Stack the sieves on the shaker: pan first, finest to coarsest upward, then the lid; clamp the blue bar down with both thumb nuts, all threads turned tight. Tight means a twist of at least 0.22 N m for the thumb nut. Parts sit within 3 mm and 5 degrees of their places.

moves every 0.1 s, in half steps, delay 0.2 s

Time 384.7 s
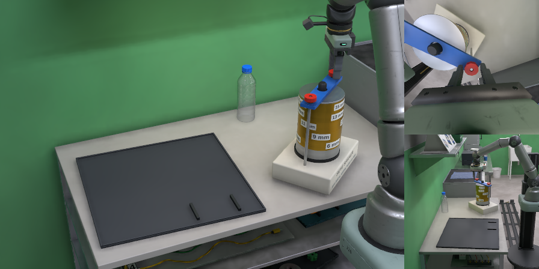C531 R585696649500600500485500599041e589607563

R500500500500448500500
R500500500500480500500
hold
hold
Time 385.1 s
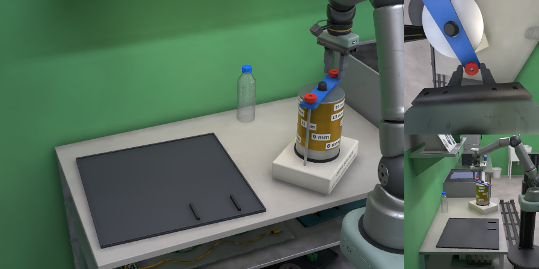C531 R585696648500600500437500578041e592607563

R500500500500502500484
hold
hold
R500500500
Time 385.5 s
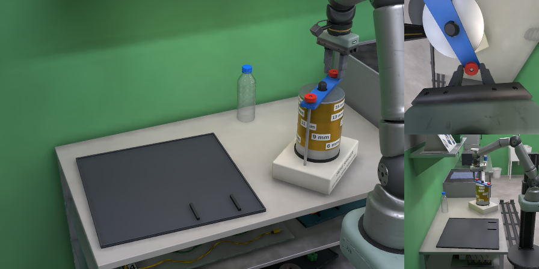C531 R585696648500600500437500578032e592607563

R500500500500504500500
R500500500500532500492
R500500500500566500500
R500500500500590500500
R500500500500602500500
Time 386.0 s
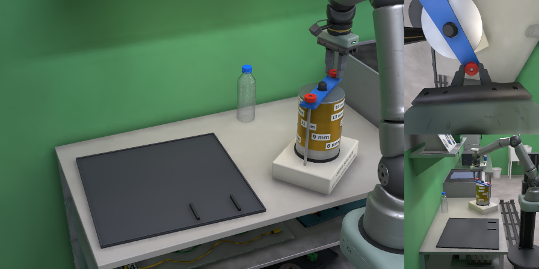C531 R585696648500600500446500584032e591607563

R500500500500608500500e490500499
R500500500500610500500
R500500500500610500500
R500500500500610500500
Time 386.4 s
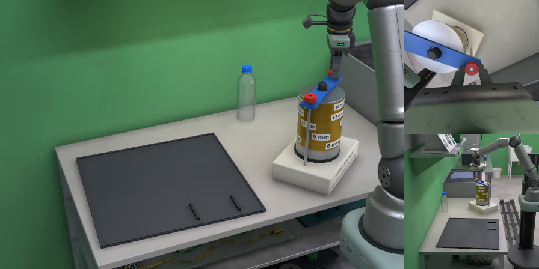C531 R585696648500600500517500599032e588607563

R500500500500610500500
R500500500500612500500
R500500500500610500500
R500500500500610500500
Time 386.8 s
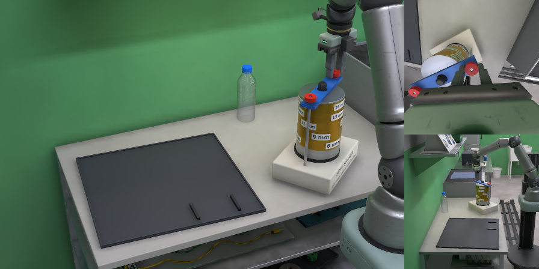C531 R585696648500600500584500554032e584608563

R500500500500610500500
R500500500500610500500
R500500500500610500500
R500500500500610500500
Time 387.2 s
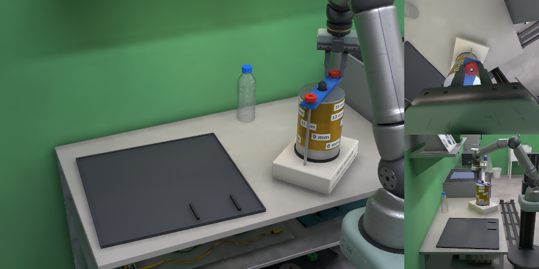C531 R585696648500600500596500473032e579609563

R500500500500610500500
R500500500500610500500
R500500500500610500500
R500500500500610500500
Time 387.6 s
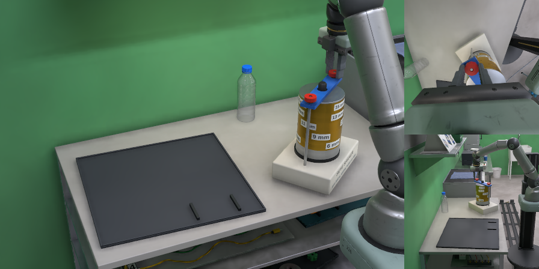C531 R585696648500600500545500411032e574610563

R500500500500610500500e475510502
R500502500500610500500
R500502500500610500500
R500502500500612500500
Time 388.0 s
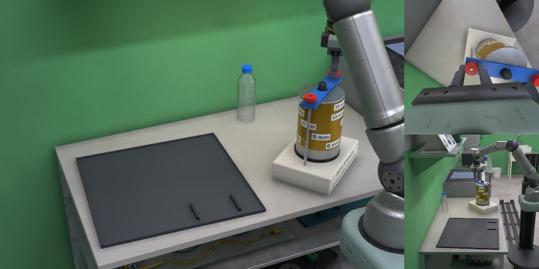C531 R585696648500600500464500407032e568613563

R500502500500612500500
R500502500500610500500
R500502500500602500500
R500502500500588500500
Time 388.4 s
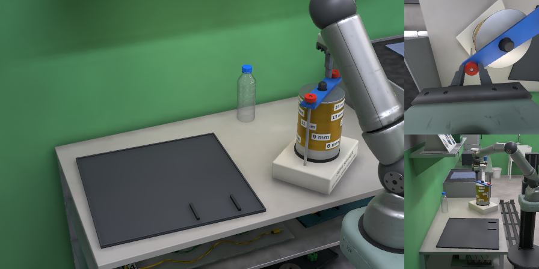C531 R585696648500600500407500464032e560617564

R500502500500554500500e472522505
R500500500500522500500
hold
hold
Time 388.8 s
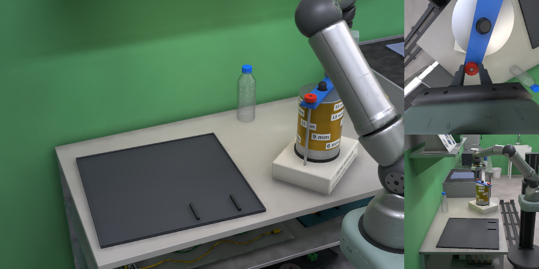C531 R585696648500600500403500523032e553621565

R500500500500502500510
hold
hold
hold
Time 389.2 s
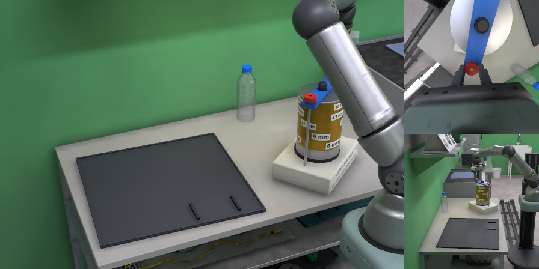C531 R585696648500600500403500525034e553622565

hold
R502486501
R502468501
R495460493500494500500
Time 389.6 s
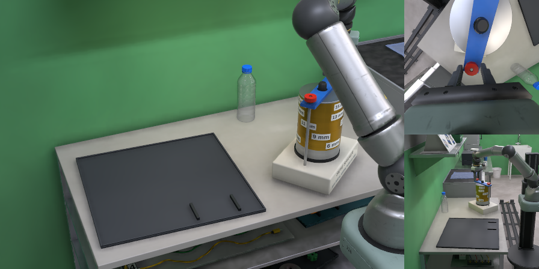C531 R585696648500600500403500526042e553622566

R487462481500484500500
R486472477500458500500
R487486475500432500500
R487494478500414500500
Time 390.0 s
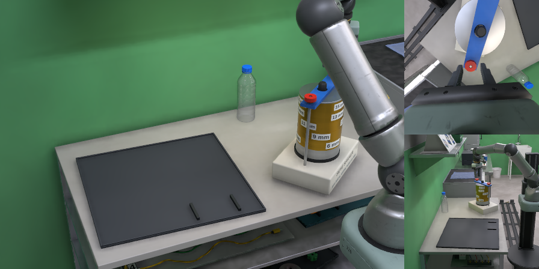C531 R584687646500600500401500516042e554619562

R486496480500404500500
R489496482500402500500
R490496481500402500500
R490496481500402500500
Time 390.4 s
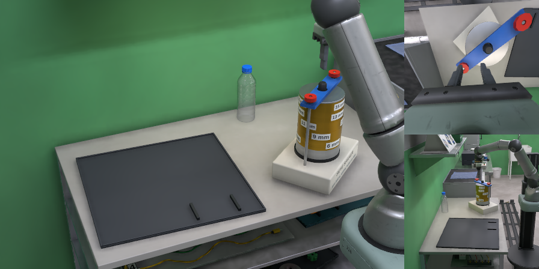C531 R581686641500600500412500452042e560612555

R489498482499402502500
R489498482499402502500
R490498481500402500500
R490498481500402500500
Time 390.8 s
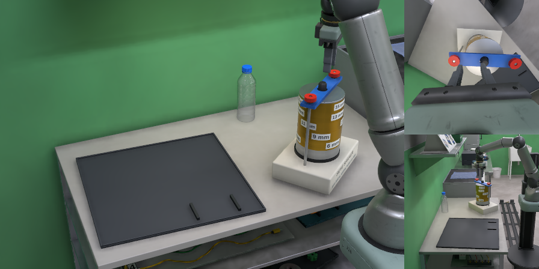C531 R579685637500600500469500405042e569607550

R489498482500402500500
R489500482500402500500
R487500481500402500500
R489500482500402500500
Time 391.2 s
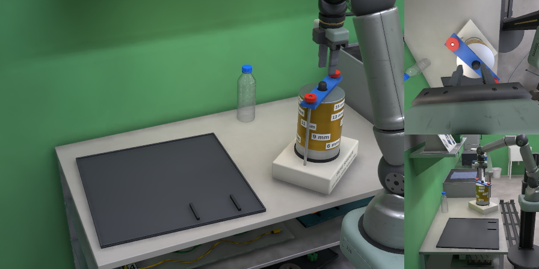C531 R576685633500600500542500409042e576603546

R489498482500402500500
R489500482500402500500
R489500482500402500500
R489500482500400500500
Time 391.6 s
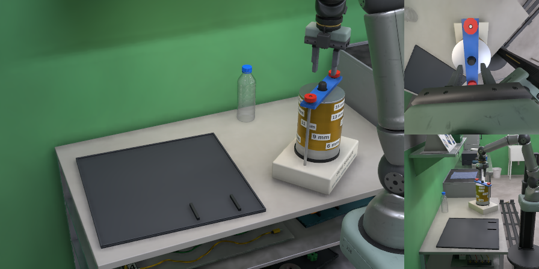C531 R574685629500600500592500462042e581601543

R489500482500400500500
R490502481498402499500
R489502480500402500500
R487502481500402500500
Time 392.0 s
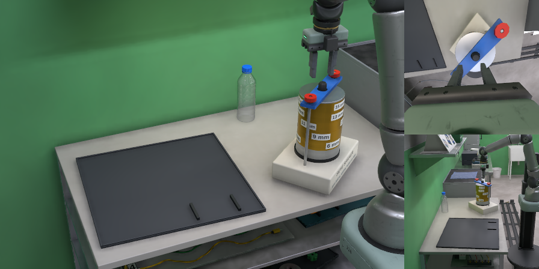C531 R571685625500600500593500535042e585600540

R489500482500402500500
R489502482500402500500
R489502482500402500500
R489502482500402500500
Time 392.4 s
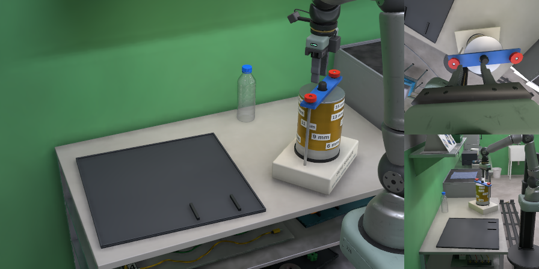C531 R569685621500600500545500590042e588599537

R489504482500402500500
R489504482500402500500
R490504481500400500500
R490504481500402500500
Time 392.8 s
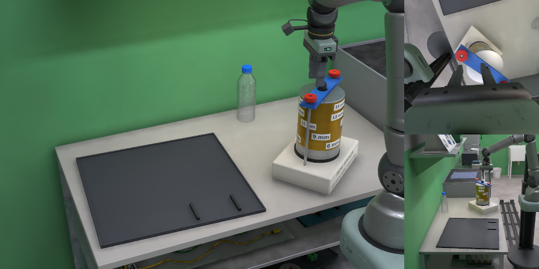C531 R566686617500600500472500596042e590598535

R489506482500402500500
R489510482500404500500
R490514484500410500500
R492522488500428500500
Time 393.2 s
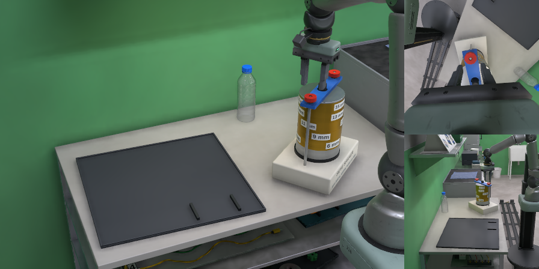C531 R564687613500600500414500551042e591597533

R494532492500450500500
R498534496500474500500
R501530498
R502516501
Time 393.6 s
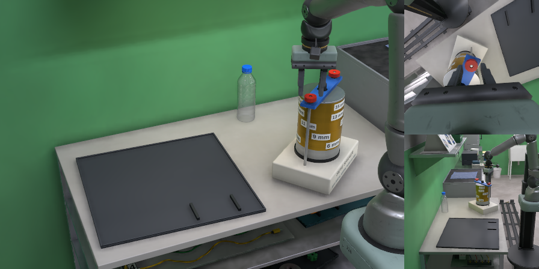C531 R562693611500600500400500505042e591597533

R500506500500500500500
R500500500
hold
hold
R500500500500500500483
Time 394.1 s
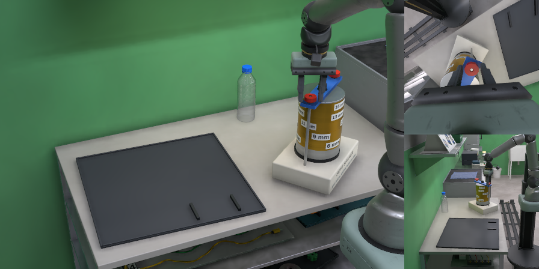C531 R562696611500600500400500504042e590598534

hold
hold
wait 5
R500500500500504500494
R500500500500530500500
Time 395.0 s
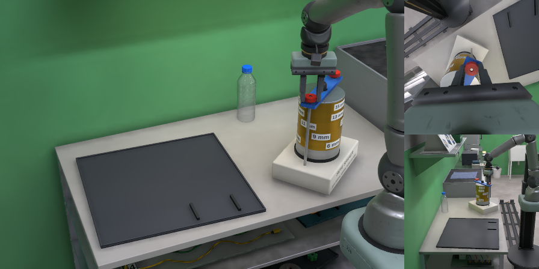C531 R562696611500600500400500504030e590598534

R500500500500562500500
R500500500500586500500
R500500500500598500500
R500500500500602500500
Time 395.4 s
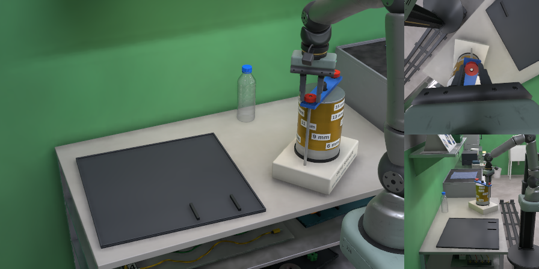C531 R562696611500600500406500535030e590598534

R500500500500604500500
R500500500500604500500
R500500500500604500500
R499500502500604500500
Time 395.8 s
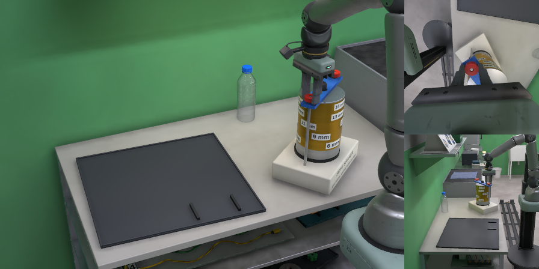C531 R562696611500600500457500590030e589598534

R499500502500604500500
R499500502500604500500
R499500502500604500500
R499500502500604500500
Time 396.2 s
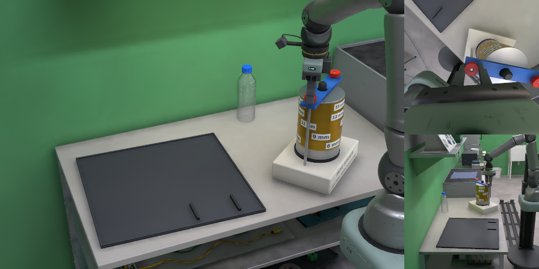C531 R562696611500600500534500594030e589598534

R499500502500606500500
R500500503500606500500
R500500503500604500500
R500500503500604500500
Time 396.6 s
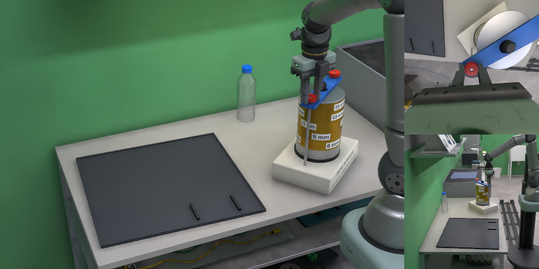C531 R562696611500600500590500543030e588598534

R500500503500606500500
R500500503500606500500
R500500503500606500500
R502500501500606500500
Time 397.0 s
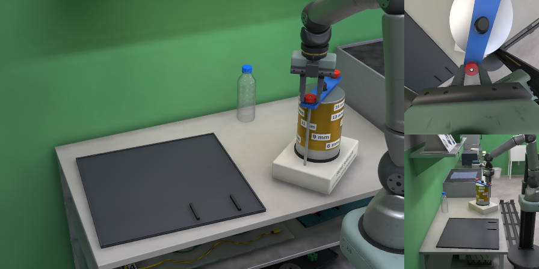C531 R562696611500600500594500467030e588598533

R502500501500606500500
R502500501500598500500
R502500501500588500500
R500500500500558500500
